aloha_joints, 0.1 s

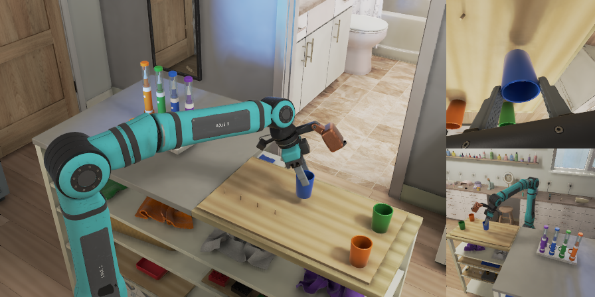R joints 27 -6 104 -18 63 46, 579 -328 994, 16 -39 -91, 92 38 0, 52. Base. Camera -548 -732 1856, 72 43 -55, 51 -86 -1
[0.463, -0.097, 1.818, -0.318, 1.100, 0.811, 0.48, 0.000, 0.000, 0.000]

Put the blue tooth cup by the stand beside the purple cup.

[0.332, -0.124, 1.810, -0.360, 1.190, 0.969, 0.44, 0.000, 0.000, 0.000]
